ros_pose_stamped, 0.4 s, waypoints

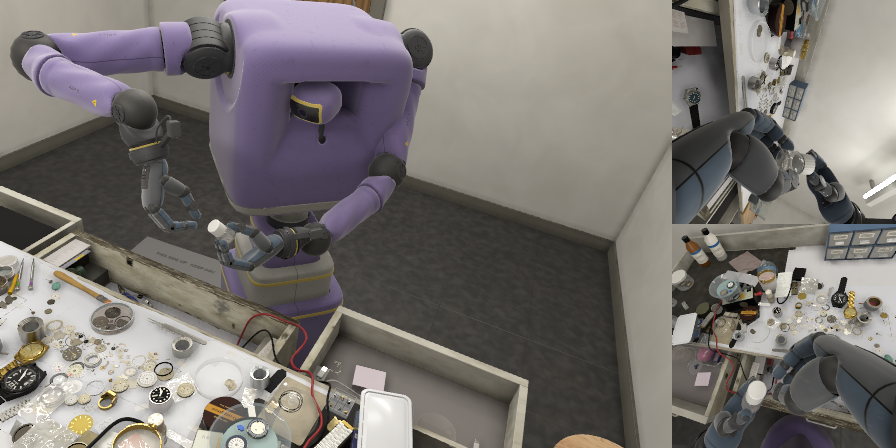R 417 -343 197, 16 75 -64, 51 -62 -59, 4, tips 17 33 104, 26 53 105, 7 53 105. L 430 -281 153, -17 -76 62, -48 62 63, 21, tips 14 -20 105, 26 -57 106, 7 -57 106. Camera 1175 -460 720, -73 39 -56, 38 91 14
right_pose: {position: {x: 0.4174, y: -0.3429, z: 0.1966}, orientation: {x: -0.881, y: -0.212, z: -0.184, w: 0.381}}
right_gripper: {position: 0.0043}
right_thumb: {thumb_x: 0.0169, thumb_y: 0.0329, thumb_z: 0.1038}
right_index: {index_x: 0.0263, index_y: 0.0528, index_z: 0.1054}
right_middle: {middle_x: 0.0072, middle_y: 0.0528, middle_z: 0.1054}
left_pose: {position: {x: 0.4296, y: -0.2806, z: 0.1530}, orientation: {x: 0.395, y: -0.179, z: 0.190, w: 0.881}}
left_gripper: {position: 0.0215}
left_thumb: {thumb_x: 0.0139, thumb_y: -0.0199, thumb_z: 0.1048}
left_index: {index_x: 0.0263, index_y: -0.0570, index_z: 0.1059}
left_middle: {middle_x: 0.0072, middle_y: -0.0570, middle_z: 0.1059}

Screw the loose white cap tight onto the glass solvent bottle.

right_pose: {position: {x: 0.4165, y: -0.3486, z: 0.2013}, orientation: {x: -0.881, y: -0.212, z: -0.184, w: 0.381}}
right_gripper: {position: 0.0382}
right_thumb: {thumb_x: 0.0167, thumb_y: 0.0134, thumb_z: 0.1063}
right_index: {index_x: 0.0263, index_y: 0.0668, index_z: 0.1064}
right_middle: {middle_x: 0.0072, middle_y: 0.0668, middle_z: 0.1064}
left_pose: {position: {x: 0.4297, y: -0.2805, z: 0.1533}, orientation: {x: 0.395, y: -0.179, z: 0.190, w: 0.881}}
left_gripper: {position: 0.0062}
left_thumb: {thumb_x: 0.0178, thumb_y: -0.0394, thumb_z: 0.0996}
left_index: {index_x: 0.0263, index_y: -0.0437, index_z: 0.1001}
left_middle: {middle_x: 0.0072, middle_y: -0.0507, middle_z: 0.1041}
